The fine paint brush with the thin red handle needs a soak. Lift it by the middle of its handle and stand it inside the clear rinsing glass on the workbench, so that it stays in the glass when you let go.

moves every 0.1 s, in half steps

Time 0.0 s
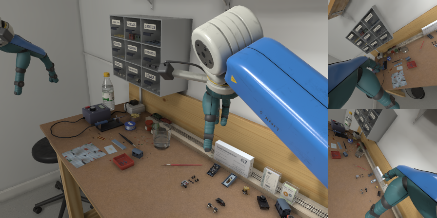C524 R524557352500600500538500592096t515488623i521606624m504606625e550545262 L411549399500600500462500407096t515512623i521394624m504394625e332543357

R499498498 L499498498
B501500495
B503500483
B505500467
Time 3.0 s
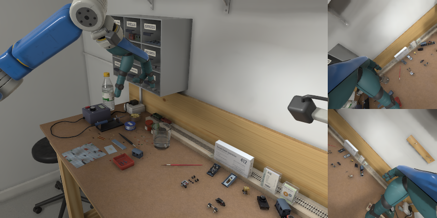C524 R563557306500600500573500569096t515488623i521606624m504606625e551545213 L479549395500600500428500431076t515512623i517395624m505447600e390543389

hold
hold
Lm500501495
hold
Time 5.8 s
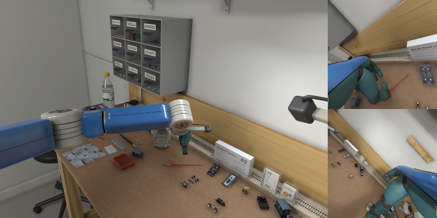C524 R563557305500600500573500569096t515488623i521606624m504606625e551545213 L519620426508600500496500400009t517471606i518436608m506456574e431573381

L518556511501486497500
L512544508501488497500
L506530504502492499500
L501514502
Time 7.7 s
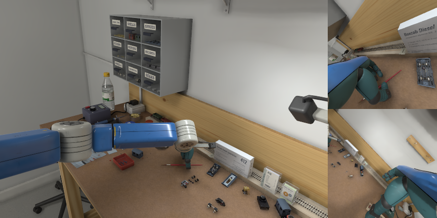C524 R563557305500600500573500569096t515488623i521606624m504606625e551545213 L522637428509600500504500400010t517471606i518436608m506456574e438579375

L497518497
L496512500
hold
hold
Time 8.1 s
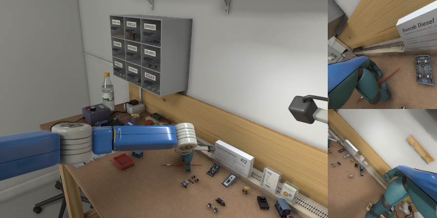C524 R563557305500600500573500569096t515488623i521606624m504606625e551545213 L522638427510600501504500400010t518471606i518436607m506456574e438580375

hold
L497502499t500495500i500505500
L496500500
L496498500
Li500505500
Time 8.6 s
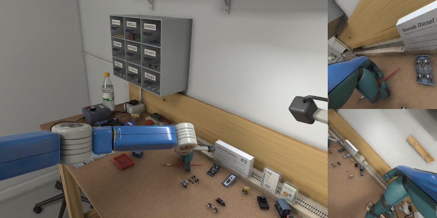C524 R563557305500600500573500569096t515488623i521606624m504606625e551545213 L522638427509600501504500400004t518467606i518439607m506457574e438580375

Lt500498500
L497498499i501504500
Lt500498500i500504500
Lt500497500i500504500
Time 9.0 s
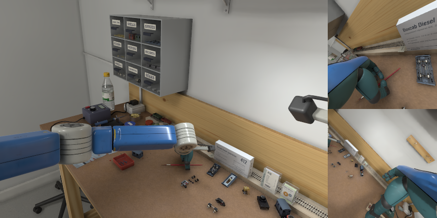C524 R563557305500600500573500569096t515488623i521606624m504606625e551545213 L522638427509600501504500400000t518465606i519444607m506457574e438580375

Li500504500
Lt500497500i500504500
Lt500497500
Lt500499500i500500501
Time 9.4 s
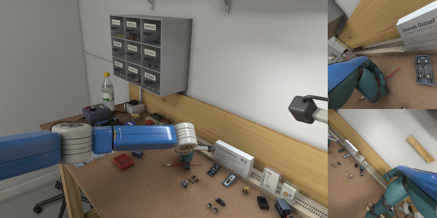C524 R563557305500600500573500569096t515488623i521606624m504606625e551545213 L522638427509600501504500400000t518462606i519447608m506457574e438580375

Lt500499499i500501499
Lt501498498i501503498m500500497
hold
Li501504498m500500497
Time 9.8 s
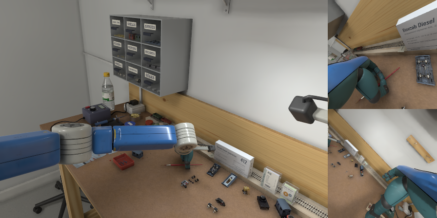C524 R563557305500600500573500569096t515488623i521606624m504606625e551545213 L522638427509600501504500400000t518462606i519448607m506456572e438580375

Lt500497499m500500497
Lm500500497
Lm500500497
L497494499m500500497
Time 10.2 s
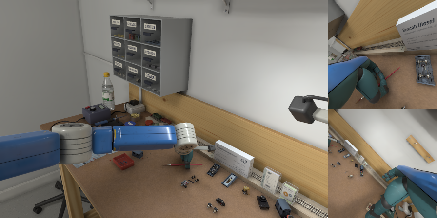C524 R563557305500600500573500569096t515488623i521606624m504606625e551545213 L522638427509600501504500400000t518462606i520448608m506456569e438580375

L497486499
L497476499m500500497
L498466501
L497460499
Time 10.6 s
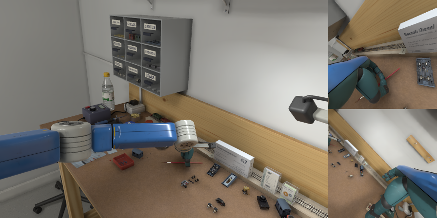C524 R563557305500600500573500569096t515488623i521606624m504606625e551545213 L522635427509600501504500400000t518462606i520448608m506456565e438579376

L497454499
L496462500
L496478500
hold
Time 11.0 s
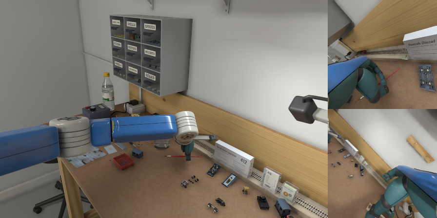C524 R563557305500600500573500569096t515488623i521606624m504606625e551545213 L522629427509600501504500400000t518462606i520448608m506456565e437577377

L497496499
hold
L497494499
L495482504501500493500
L491464513501502484500
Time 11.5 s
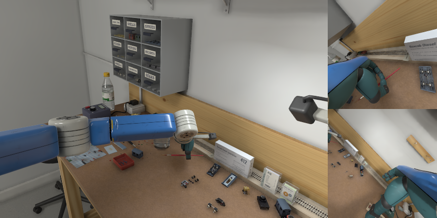C524 R563558305500600500573500569096t515488623i521606624m504606625e551545213 L522627428512599501504501400000t518462606i520448608m506456565e436576377

L484444523503502472500e444488532
L481430531501504464500
L481426535504504461500
L481424540504504461500
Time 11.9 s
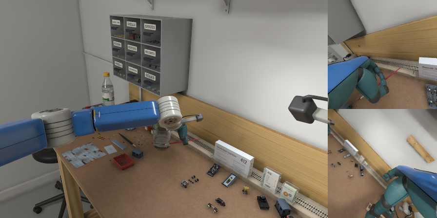C524 R563557305500600500573500569096t515488623i521606624m504606625e551545213 L520614434534594503502502400000t518462606i520448608m506456565e424574384

L483428541506504460500
L483430541506504460500
L483438541508502459500
L482440541508502459500
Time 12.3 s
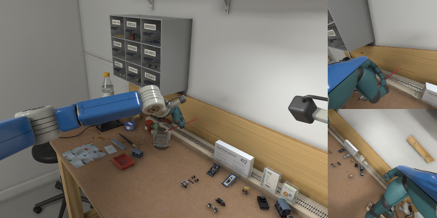C524 R563557305500600500573500569096t515488623i521606624m504606625e551545213 L518601442558581506501506400000t518462606i520448608m506456565e412575387

L482446543509502461500
L482452543509502461500
L484462542510502460500e467516500
L483472541510502460500
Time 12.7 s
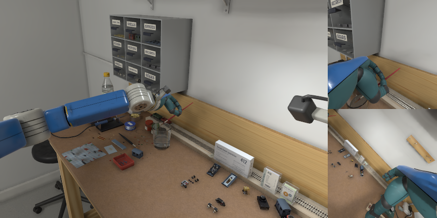C524 R563557306500600500573500569096t515488623i521606624m504606625e551545213 L516591451578562509502512401000t518462606i520448608m506456565e404577388

L485486535509500467500
L487500526507500477500
L492502512505500487500
R499498498 L495500504
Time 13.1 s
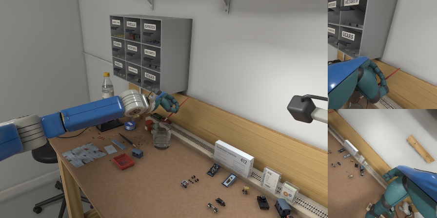C524 R563557306500600500573500569096t515488623i521606624m504606625e551545213 L514591456586551511504515401000t518462606i520448608m506456565e401582387

hold
hold
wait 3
L498496496
hold
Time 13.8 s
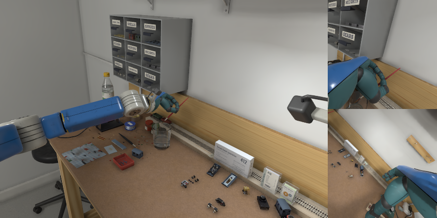C524 R563557306500600500573500569096t515488623i521606624m504606625e551545213 L514591456586550511504516401000t518462606i520448608m506456565e401582387

L498496496
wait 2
L495508502498500492500
L487522506499498483500
L480542509500498476500
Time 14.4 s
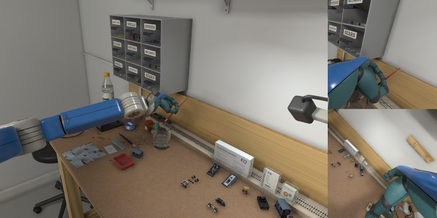C524 R563557306500600500573500569096t515488623i521606624m504606625e551545213 L513593457588546511505515401000t518462606i520448608m506456565e400585386

L478552510500498471500
L476556511500500471500
L479554507502500475500
L482546504503500479500
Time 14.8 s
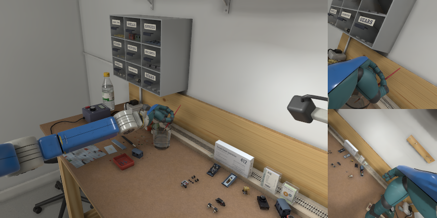C524 R563557306500600500573500569096t515488623i521606624m504606625e551545213 L509603459595530512508514401000t518462606i520448608m506456565e399598380

L485540500502498481500
L487528500502498486500
L489520501502500490500
L494508501502500495500
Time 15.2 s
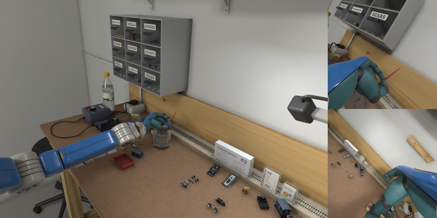C524 R563557306500600500573500569096t515488623i521606624m504606625e551545213 L507609459597521513510515402000t518462606i520448608m506456565e401607375

hold
hold
L497496497t500498499m500499500
Lt500499500i500501500
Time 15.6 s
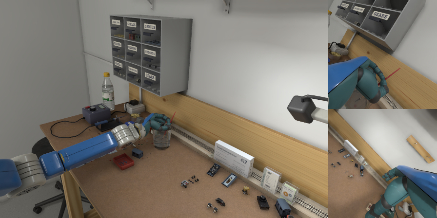C524 R563557306500600500573500569096t515488623i521606624m504606625e551545213 L507610459597519513510515402000t518462606i520448608m506456565e401607374

L495494498t500501500i500499500m500501500
Lt500503500i500497500m500501500
L495494498t500506501i500494500
L495494498t499516500i498482500m500500504
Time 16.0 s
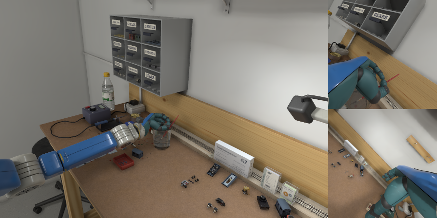C524 R563557306500600500573500569096t515488623i521606624m504606625e551545213 L506609459597519513510515402000t518464606i520446608m506457565e400607374

L483490497t498516500i497480500m500500506
L469484494t499511500m500500506
L446472492t499506500m500500506
L427460489t500502500
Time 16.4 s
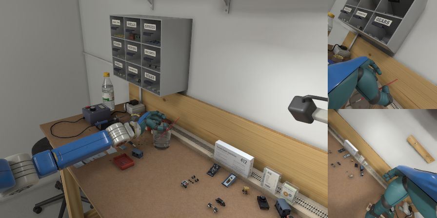C524 R563558306500600500572500569096t515488623i521606624m504606625e551545213 L501607459597519513510515402023t517479607i517426608m506457571e394607374

L413452487e403472509
L410448486
L426456488
L446466492
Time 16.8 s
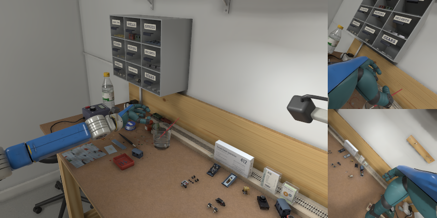C524 R563557306500600500573500569096t515488623i521606624m504606625e551545213 L486599457597519513510515402024t517480606i517425608m506457574e376602375

L471480494
hold
hold
hold
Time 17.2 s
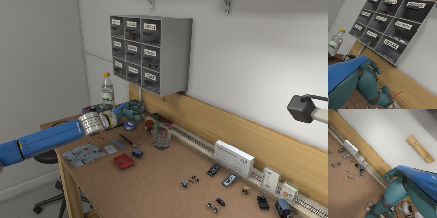C524 R563557306500600500573500569096t515488623i521606624m504606625e551545213 L481596456597519513510515402024t517480606i517425608m506457574e372600375

hold
hold
hold
hold
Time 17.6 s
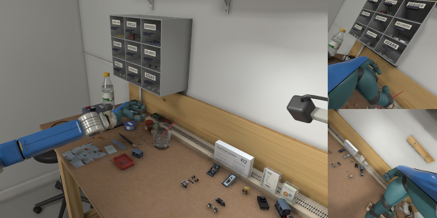C524 R563557306500600500573500569096t515488623i521606624m504606625e551545213 L481596456597519513510515402024t517480606i517425608m506457574e372600375

hold
hold
hold
hold
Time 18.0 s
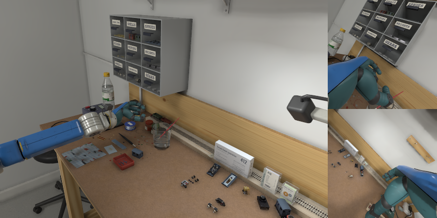C524 R563557306500600500572500569096t515488623i521606624m504606625e551545213 L481596456597519513510515402024t517480606i517425608m506457574e372600375

done
